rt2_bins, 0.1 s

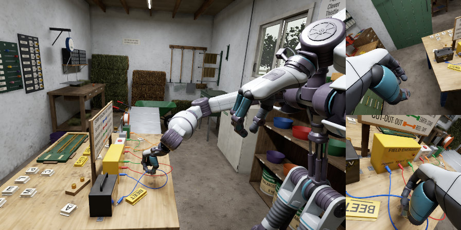R 737 -146 77, 9 6 -99, 57 -82 0, 0, tips 25 47 133, 28 64 135, 9 56 79. L 475 290 489, 5 -18 -98, -96 -26 0, 23, tips 21 -36 153, 30 -80 155, 6 -80 154. Base. Camera 728 751 643, -11 -96 -26, -99 10 6

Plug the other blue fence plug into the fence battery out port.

0 131 132 138 128 129 131 255 128 128 128 128 128 128 128 128 128 128 128 128 128 128 128 204 128 128 128 128 128 128 128 128 128 128 128 128
